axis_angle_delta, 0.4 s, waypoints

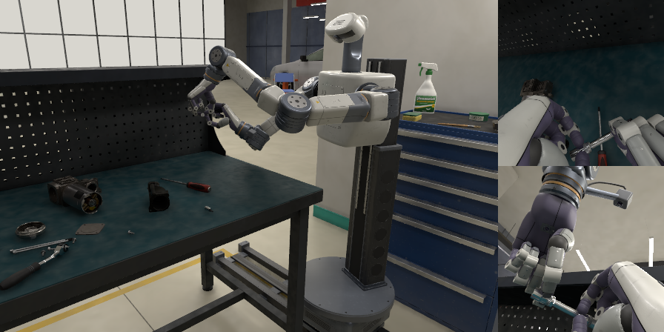R 607 -105 1056, 96 -28 -7, 0 -26 97, 0, tips 18 37 106, 19 53 108, 7 45 63, -10 43 56, -22 42 51. L 621 -56 1058, -14 0 -99, -90 43 13, 1, tips 18 -35 106, 19 -56 108, 6 -45 63, -10 -43 56, -22 -42 50. Base. Camera 912 1242 1283, -32 -90 -30, -94 34 0

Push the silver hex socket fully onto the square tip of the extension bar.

right position: 0.0 0.0 0.0; thumb: 0.2 1.4 -0.8; index: 0.3 -1.5 -1.2; middle: 0.0 0.0 0.0; ring: 0.0 0.0 0.0; little: 0.0 0.0 0.0
left position: -0.3 -0.5 -0.1; rotation: -0.04 0.12 -0.99 0.1; gripper: 0.0; thumb: 0.1 -0.6 -0.3; index: 0.1 0.6 -0.4; middle: 0.0 0.0 0.0; ring: 0.0 0.0 0.0; little: 0.1 0.1 0.1
base: 0.0 0.0 0.0
